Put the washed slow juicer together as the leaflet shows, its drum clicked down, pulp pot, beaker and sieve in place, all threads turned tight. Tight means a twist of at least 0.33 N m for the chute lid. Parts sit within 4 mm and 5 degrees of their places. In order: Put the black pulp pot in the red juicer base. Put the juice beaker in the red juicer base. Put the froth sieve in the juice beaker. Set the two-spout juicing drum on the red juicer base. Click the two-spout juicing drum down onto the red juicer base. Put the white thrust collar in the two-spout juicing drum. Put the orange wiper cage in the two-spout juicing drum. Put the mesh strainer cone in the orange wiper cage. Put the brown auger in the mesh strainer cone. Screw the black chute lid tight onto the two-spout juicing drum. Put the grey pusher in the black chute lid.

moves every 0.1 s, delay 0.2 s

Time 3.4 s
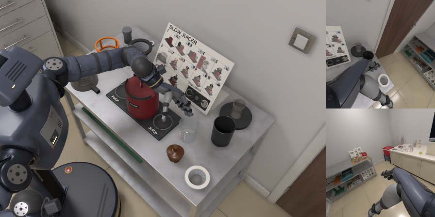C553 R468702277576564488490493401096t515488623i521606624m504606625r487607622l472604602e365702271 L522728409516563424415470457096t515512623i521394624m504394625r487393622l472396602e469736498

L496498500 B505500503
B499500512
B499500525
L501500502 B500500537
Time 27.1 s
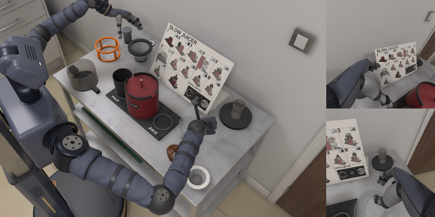C553 R549784441472580553595515528033t515522624i524570625m506571625r490541566l478539559e505738335 L467740544538577448419500441096t515512623i521394624m504394625r487393622l472396602e359742541

R497511504t500504500i500495500m500496500
Ri500495500m500496500
R500501501t500504500i500495500m500496500
R500500500t500504500i500495500m500496500
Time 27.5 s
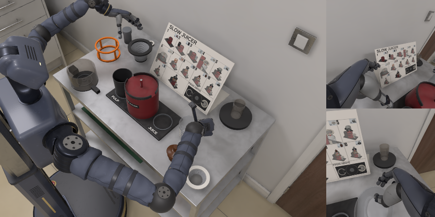C553 R548791443472580553595515528024t515526624i524563625m506566625r490541566l478539559e505740337 L467740544538577448419500441096t515512623i521394624m504394625r487393622l472396602e359742541

Rt500504500i500495500m500496500
Rt500504500i500494500m500496500
Rt500504500i500494500m500496500
Rt500504500i500495499m500496500
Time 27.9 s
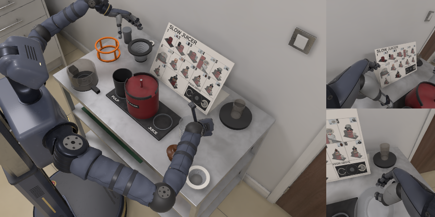C553 R547791443472580553595515528014t515531624i524557626m506561625r490541566l478539559e505740337 L467740544538577448419500441096t515512623i521394624m504394625r487393622l472396602e359742541

Rt500504500m500495500
Rt500504500i500498500m500495500
Rt500504500m500495500
Rt500501500i499500500m500500499
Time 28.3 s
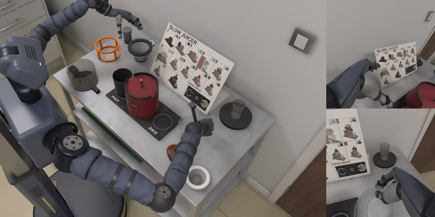C553 R547791443472580553595515528003t515535624i524551625m506556625r490541566l478539559e505740337 L467740544538577448419500441096t515512623i521394624m504394625r487393622l472396602e359742541

R500499500t502520492i497491496m499491495r500500499l501500499
Rt505538479i495482490m498483489r500500497l501500497
Rt508547467i493476485m498476484
R500498500t508545468r500500497
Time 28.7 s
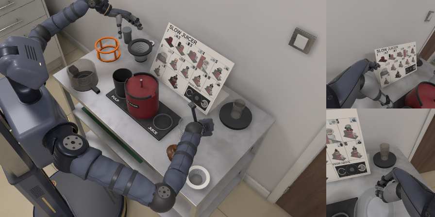C553 R547791443472580553595515528000t515538624i523550625m506554625r490541566l478539559e505740337 L467740544538577448419500441096t515512623i521394624m504394625r487393622l472396602e359742541

R500491500t508545468i493475485m497476484r500500497l500500498
R499483500i493476486l500500498
R494476503t509544469r500500497l500501498
R486473507r500500497l501501498
